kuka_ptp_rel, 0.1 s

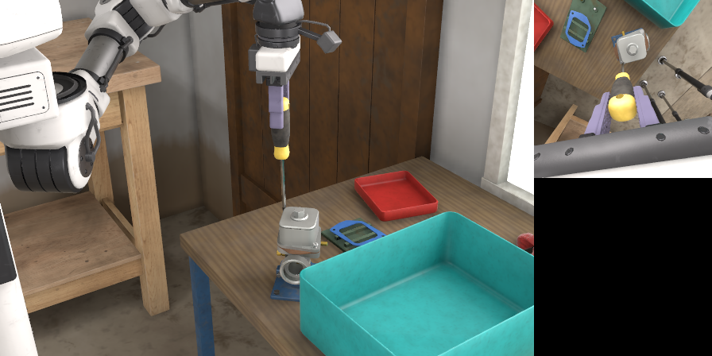R joints -53 106 62 119 61 105 -31, 590 -71 298, -1 0 -100, -69 -72 1, 31. Torso joints 615. Base. Camera 25 -997 758, 44 76 -47, 86 -52 -3

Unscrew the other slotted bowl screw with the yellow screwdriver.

PTP_REL {A1 -0.34, A2 0.48, A3 0.60, A4 -0.28, A5 -0.20, A6 -0.55, A7 13.38}
GRIP(0.2)
SET_torso({t1 1.1})
